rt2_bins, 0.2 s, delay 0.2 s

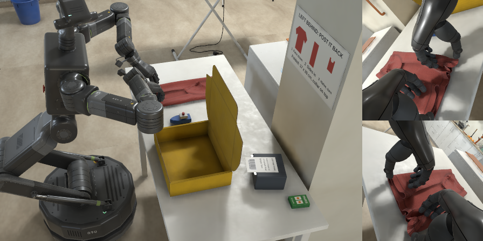R 377 -60 29, 0 0 -100, 82 58 0, 41, tips 15 19 124, 21 75 126, 4 75 125, -13 76 122, -28 77 109. L 377 49 30, 0 0 -100, -82 57 0, 42, tips 15 -19 124, 21 -75 125, 4 -76 125, -13 -75 121, -28 -77 109. Base. Camera 146 -1503 1187, 19 73 -66, 97 -25 0

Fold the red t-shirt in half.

0 128 127 128 128 128 128 145 128 128 128 128 128 128 128 128 128 128 128 128 128 128 128 128 128 128 128 128 128 145 128 128 128 128 128 128 128 128 128 128 128 128 128 128 128 128 128 128
